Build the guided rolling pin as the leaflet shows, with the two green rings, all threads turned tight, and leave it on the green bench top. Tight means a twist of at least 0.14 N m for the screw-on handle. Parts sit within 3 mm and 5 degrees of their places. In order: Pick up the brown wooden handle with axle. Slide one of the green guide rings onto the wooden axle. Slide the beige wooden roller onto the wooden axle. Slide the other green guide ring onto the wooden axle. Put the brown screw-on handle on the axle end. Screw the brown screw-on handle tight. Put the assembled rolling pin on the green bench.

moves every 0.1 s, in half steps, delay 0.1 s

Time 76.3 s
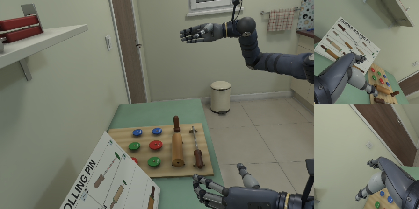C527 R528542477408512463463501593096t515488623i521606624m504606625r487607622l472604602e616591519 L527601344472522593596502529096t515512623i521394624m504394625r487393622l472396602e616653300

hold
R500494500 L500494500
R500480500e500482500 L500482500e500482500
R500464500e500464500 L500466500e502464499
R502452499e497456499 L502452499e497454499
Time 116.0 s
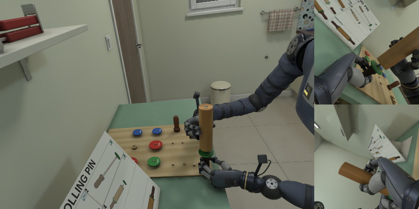C527 R529610404537470412408500461040t515516624i523571626m506571625r490542556l478542551e608633483 L530644402458506591591502542018t515471624i524438625m506438625r490457556l478458550e641639330

R499518498t500506500i500497500m500498500e500502496
R500510500500500500500t500499500i500501500m500501500
Rt501498500i500502500m500502500
Rt500497500i500503500m500503500
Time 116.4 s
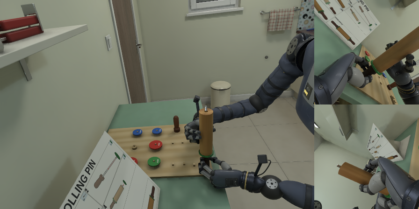C527 R529613404537469412408499461043t515514625i523573626m506573625r490542556l478542551e608634482 L530644402458505591591502542018t515471624i524438625m506438625r490457556l478458550e641639330

Rt500496500i500504500m500504500
Rt500491500i500512500m500512500r500500503l500499504
Rt500495500r500499504l500499503
Rr500498507l501498506
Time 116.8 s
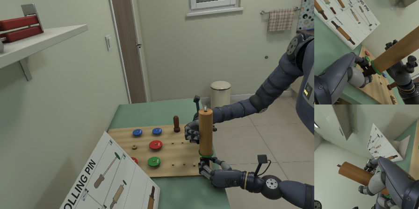C527 R529613404537470412408499461058t515508625i523581626m506581625r490542558l478541553e608634482 L530644402458505591591502542018t515471624i524438625m506438625r490457556l478458550e641639330

Rl500499503
Rr500500503l500500503
R498500501r500500502l500500502
R496496506r500500502
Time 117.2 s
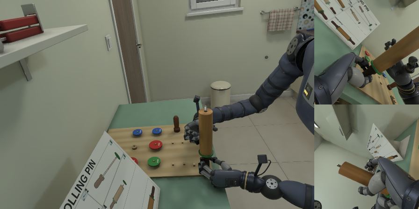C527 R529613404537470412408499461063t515507624i523586626m506586625r490541564l478540557e608634482 L530644402458505591591502542018t515471624i524438625m506438625r490457556l478458550e641639330

R492490514t500501500
R490480523r500500501l500500501
R485474534
R480472538504502500500
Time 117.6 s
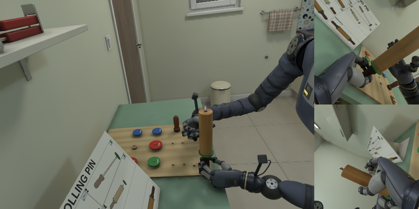C527 R527610408537470412408500461063t515508624i523586626m506586625r490541566l478540559e607633483 L530644402458505591591502542018t515471624i524438625m506438625r490457556l478458550e641639330

R476476537509504501500t500498500i500503500m500503500
R473488530515506501500
R470500522523508500500t500498500
R469510514530510499500
